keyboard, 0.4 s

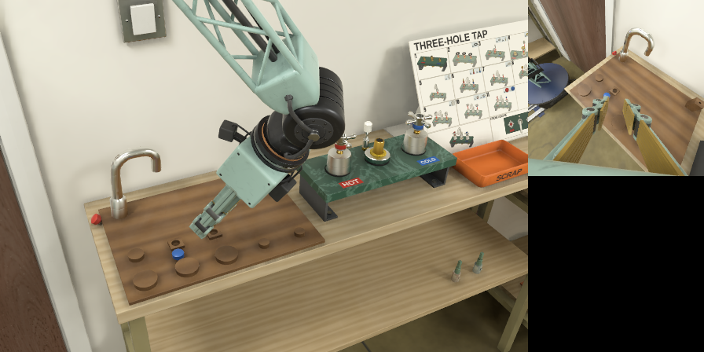R -95 618 746, -49 82 29, 51 -1 86, 37. Camera 720, 0 57 82, 100 -1 0

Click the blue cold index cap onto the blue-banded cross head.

> a35 f30 s12 i3 e4 j4
